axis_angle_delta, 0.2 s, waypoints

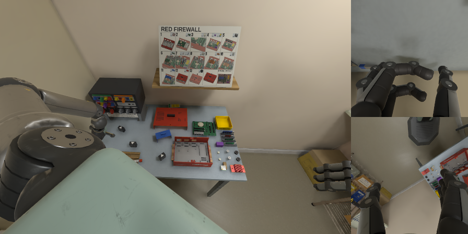R 384 -270 1329, 0 0 -100, 0 100 0, 126, tips 0 -75 145, 23 74 147, 0 74 147, -23 74 147. L 201 728 901, -17 44 -88, -93 -37 0, 116, tips 0 76 145, 23 22 98, 0 -58 147, -23 22 98. Base. Camera 117 45 1656, 53 36 -76, 56 -83 0

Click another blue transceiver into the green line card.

right position: 0.0 0.0 0.0; rotation: 0.59 -0.81 0.05 0.1
left position: 0.0 0.0 1.3; rotation: -0.34 0.55 0.76 0.1; gripper: 11.7; thumb: 0.0 0.0 0.0; index: 0.0 0.0 0.0; middle: 0.0 0.0 0.0; ring: 0.0 0.0 0.1
base: 0.0 0.0 0.0
